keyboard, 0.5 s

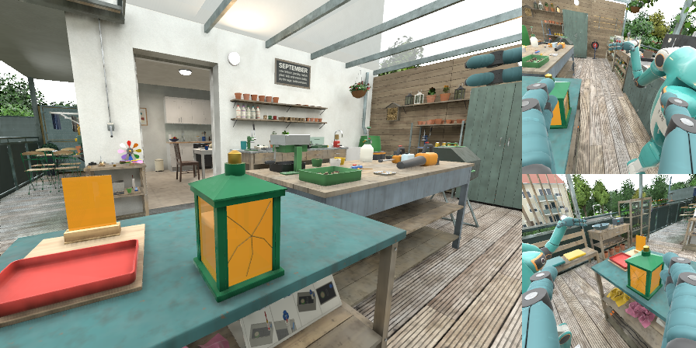R 282 -90 240, -99 8 11, 11 7 99, 126, tips 0 -75 146, 12 74 147, -12 74 147. L -239 -92 94, 92 7 39, 39 -8 -92, 126, tips 0 75 145, 12 -74 147, -12 -74 147. Base. Head -38 10. Camera 289, 0 17 99, 100 0 0

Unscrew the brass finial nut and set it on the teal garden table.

B 34 56 -14.3
